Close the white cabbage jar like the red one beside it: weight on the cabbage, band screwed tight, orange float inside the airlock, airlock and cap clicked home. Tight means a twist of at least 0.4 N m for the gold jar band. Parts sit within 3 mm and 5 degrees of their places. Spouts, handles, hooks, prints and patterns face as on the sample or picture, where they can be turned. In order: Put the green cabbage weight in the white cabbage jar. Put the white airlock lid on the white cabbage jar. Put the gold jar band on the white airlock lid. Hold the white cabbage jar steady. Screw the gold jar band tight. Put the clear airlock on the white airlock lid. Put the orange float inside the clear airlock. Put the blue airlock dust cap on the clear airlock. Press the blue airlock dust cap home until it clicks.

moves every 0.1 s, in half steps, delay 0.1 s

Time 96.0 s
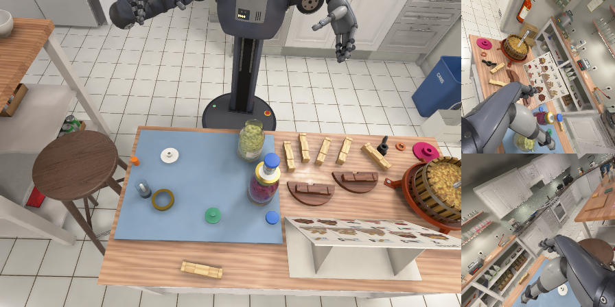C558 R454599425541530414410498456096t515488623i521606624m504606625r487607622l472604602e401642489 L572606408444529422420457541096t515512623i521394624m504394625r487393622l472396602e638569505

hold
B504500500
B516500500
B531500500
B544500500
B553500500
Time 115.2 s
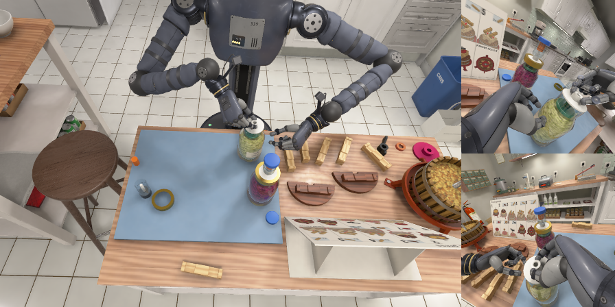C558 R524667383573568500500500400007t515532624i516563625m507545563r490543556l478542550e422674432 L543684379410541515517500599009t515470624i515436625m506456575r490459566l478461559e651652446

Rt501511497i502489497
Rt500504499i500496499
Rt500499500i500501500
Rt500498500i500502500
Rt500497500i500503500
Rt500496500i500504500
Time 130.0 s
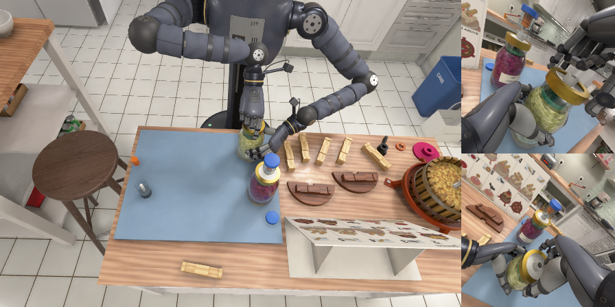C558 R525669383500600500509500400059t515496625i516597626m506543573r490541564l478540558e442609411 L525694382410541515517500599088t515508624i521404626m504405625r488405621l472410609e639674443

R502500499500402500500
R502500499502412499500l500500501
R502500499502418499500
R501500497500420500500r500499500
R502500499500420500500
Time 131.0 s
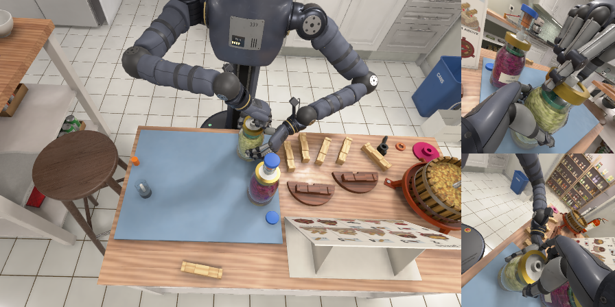C558 R525669384500600500597500524059t515496625i515597625m506544574r490540566l478539560e434634411 L525694383410541515517500599089t515509624i521404626m504405625r487405622l472410609e640674443

R501502502500462500500
hold
hold
hold
hold
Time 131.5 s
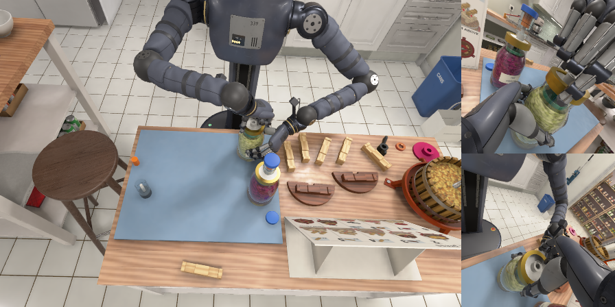C558 R525669384500600500584500554059t515496625i515597625m506544574r490540566l478539560e441634408 L525694383410541515517500599089t515508624i521404626m504405625r488405622l472410609e640673443

hold
R501500497
hold
hold
R499502498500502500500i500498500
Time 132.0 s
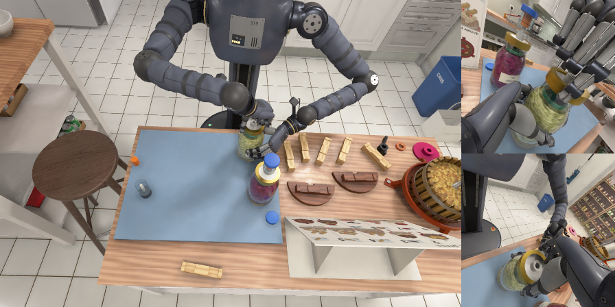C558 R525669384500600500584500554059t515496625i515597625m506544574r490540566l478539560e441634408 L525694383410541515517500599089t515508624i521404626m504405625r488405621l472410609e640673443

R499502498500504500500t500504500i500494500
R500500500500504500500
R502500499500504500500i500495500
R502500499500504500500t500498500i500495500
R502500499500508500500i500494500
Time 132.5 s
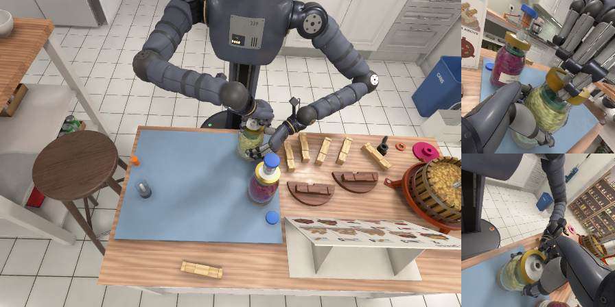C558 R525669384500600500586500551054t515499625i515591625m506544574r490540566l478539560e441634409 L525694383410541515517500599089t515508624i521404626m504405625r488405621l472410609e640673443

R502500499500532500500t500499500i500495500
R499500498500560500500i500495500 Lt499465503r500508501
R499500498500578500500i500499500e441474521
R498500496500588500500t500511501i500489500m500500499r500500499l500500499e447448523
R500500496500590500500t500522501i501478498m500500497r500500497l501500497
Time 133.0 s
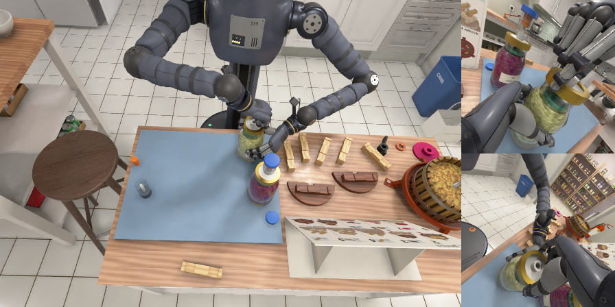C558 R526669384500600500599500514053t515497624i515586625m506544574r490540566l478539560e432631412 L525694383410541515517501599089t515509624i521405626m504405625r488405622l472410609e640674443

R500500496499584498500t501530500i502469495
R498502496499582498500m500500497r500500497l501501497
R496502497500584500500t502530499i502470494m500500497r500500497l501501497e506478499 Lr500506500
R496500497500586500500m500500497r500500497
R497502499500592500500m500500497r500500497l500500498
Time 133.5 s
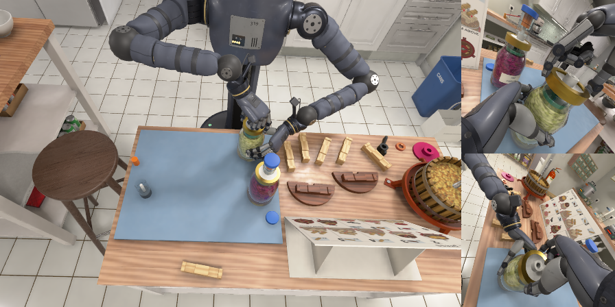C558 R526669383500600500579500439048t514501625i515584625m506544570r490540562l479540556e427620415 L525694383410541515517501599089t515509624i521405626m504405625r487405622l472410609e640673443

R497502499500602500500t502528499m500500497r500500497l500500498
R498502501500608500500
R496502502501610502500m500500497r500501498l500501498 Lr500507501
R497502504501610502500e600484478
R498502505501610502500e604454491
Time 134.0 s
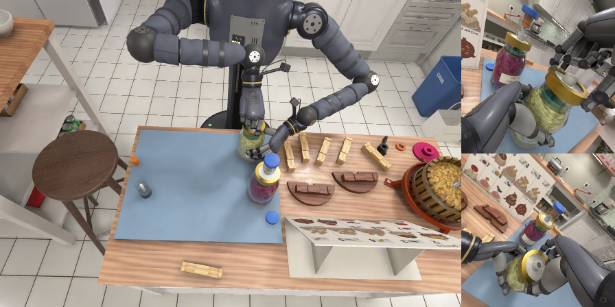C558 R525670382501600500497500400048t514501625i514585625m506544566r490540558l479540553e444616409 L525694382410541515517501599089t515508624i521404626m504405625r487405622l472410609e640673443

R498502505501610502500i504469495m500501498r500501499l500501499e604450500
R501500506501610502500
R501500506503600501500e573512497
R502502504503584501500r499501499
R502502504503560501500e540506501
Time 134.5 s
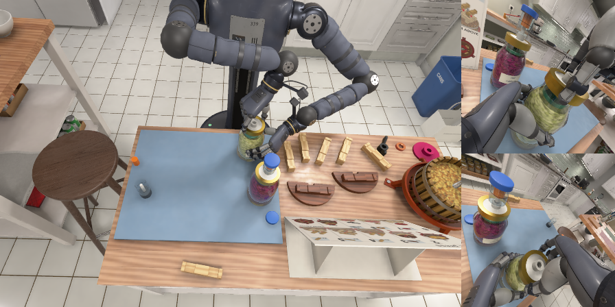C558 R524670382501600499415500448048t513501625i516585625m506545563r490541557l478542551e467610408 L525694382410541516517501598089t515508624i521405626m504405625r487405622l472410609e640673443

R504500503502528499500
hold
Rt505528499r500501499
hold
R504500503503502501500t503514501i501484499
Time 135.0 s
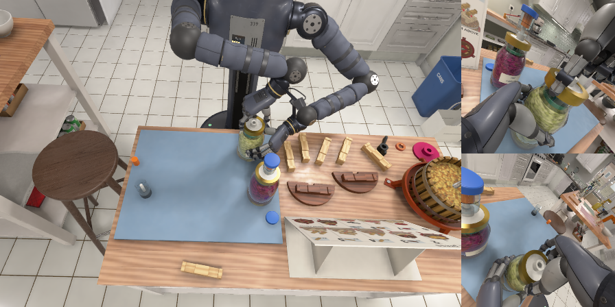C558 R524670383500600499404500472048t513501625i516585625m506545563r490542556l478542551e472611408 L525694382410541515517500599089t515508624i521405626m504405625r487405622l472410609e640673443

Rt499500500i500500501r500499500
R503502501502504499500t499499500i500501500
R503500501502504499500t499497500i500502500
R503500501502486499500t500496500i500502499
R503502501502452499500t501494500i500508500m500499503r500499502l500499501e477482502
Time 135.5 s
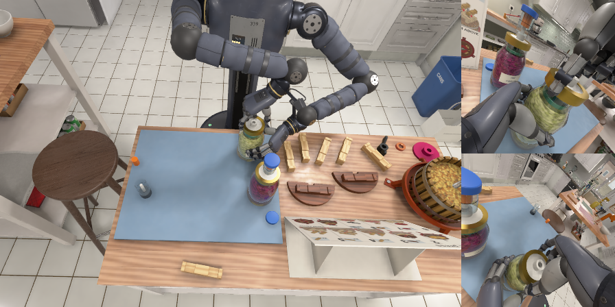C558 R524670383500600499403500475052t513500625i516588626m506545563r490542556l478542551e473611408 L525694383410541515517501599089t515509624i521405626m504405625r487405622l472410609e640674443

R502500499500422500500t502497500i500510500m500499507r500499504l501497503
R501500497500402500500t502500500i500507500m500498507l501498505
R501500497500392500500t501502500i499502500m500499507r500500506l500499503
R502500499500390500500i500499500m500500505r500500505l500500502e408508505
R502500499500390500500i500499500r500500504l500500502
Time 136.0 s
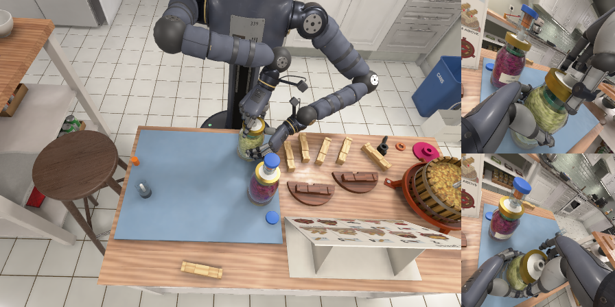C558 R525670383500600500445500416059t515496625i515599625m506543570r490540561l479539555e459606408 L525694383410541515517501599089t515509624i521405626m504405625r487405622l472410609e640674443

R502500499500390500500i500499500m500501502
R500500500500392500500r500500502
R500502500500394500500l501500502e414524524
R502500499500400500500
R501500497502410499500
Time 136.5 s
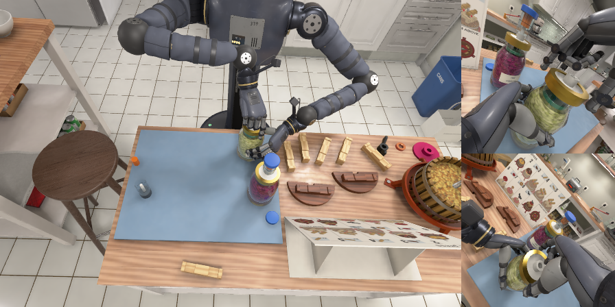C558 R525670383500600500543500410059t514496625i515597625m506544574r490540566l478539558e434612413 L525694383410541515517501599089t515509624i521405626m504405625r487405622l472410609e640674443

R501502497502416499500l500500501
R501502497502420499500
R502500499502422499500
R502500499500420500500e514566487
R500502500500410500500e533590480 Le500498500
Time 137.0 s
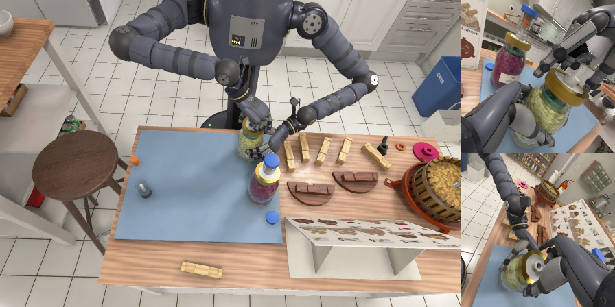C558 R525670383500600500595500468059t514496625i515597625m506544574r490540566l479539559e427621415 L525694383410541515517501599089t515509624i521405626m504405625r487405622l472410609e640674443

R498502501500400500500
R500502500499406498500
R504502503500420500500e561504478
R501500502500450500500 Lt498466503i500523500
hold
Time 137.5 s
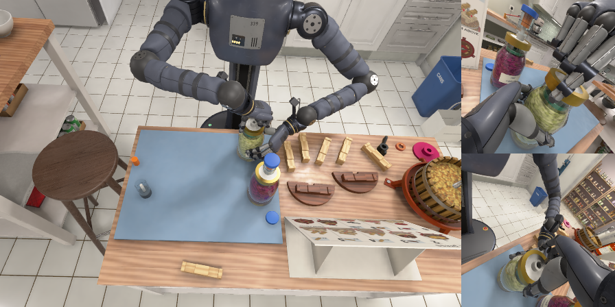C558 R526670384500600500588500548059t514496625i515597625m506544574r490540566l479539559e440634409 L525694382410541515517501599089t515509624i521405626m504405625r487405622l472410609e640674443

hold
hold
Rt500501500i500498500
R502500499498502501500t500503500i500495500
R502500499498504501500
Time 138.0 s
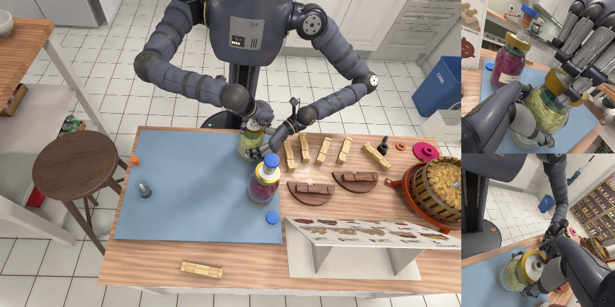C558 R525670384500600500584500555059t515496625i515597626m506544574r490540566l479539559e442634408 L525694382410541515517500599089t515509624i521405626m504405625r487405622l472410609e640674443

R499500498500506500500t500499500i500496500
R500500500500506500500t500498500i500496500
R500500500500504500500i500496500
R500500500500504500500i500496500
R502500499500510500500i500496500
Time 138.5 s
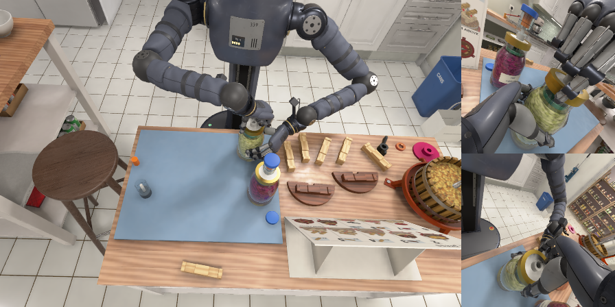C558 R525670384500600499586500552056t515496625i515590626m506544574r490540566l479539559e440634409 L525694382410541515517500599089t515509624i521405626m504405625r487405622l472410609e640675443

R502500499500532500500t501499500i500496500
R501500497500558500500i500496500
R499500498500578500500t500499500i500501500e448474520
R499500498500588500500t500510502i500491500m500500499r500500499e447450523
R498500496499588498500t501525502i502477498m500500497r500500497l500500498
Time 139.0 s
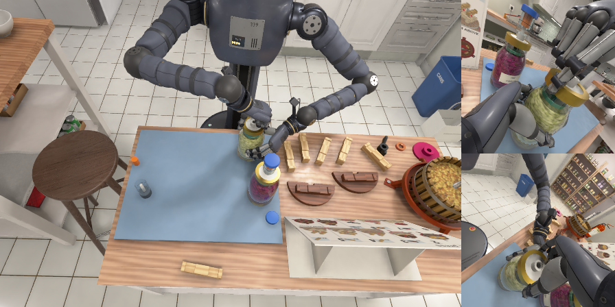C558 R526670383499600500599501514055t515495625i515586626m506544574r490540566l479539559e432632412 L525694382410541515517500599089t514509624i521405626m504405625r487405622l472410609e640674443

R499502498499584498500t501540498i503462492l501500497e476444515
R499502498502582499500t502541497i504460490m500500497r500500497e494462507 Lt500465503m500516499r501506500
R499502498502584499500t502540496m500500497r500500497l501501497e510484498
R500502496500586500500t503539496i504460489m500500497r500500497
R501502497500592500500t505539496m500500497r500500497l500500498
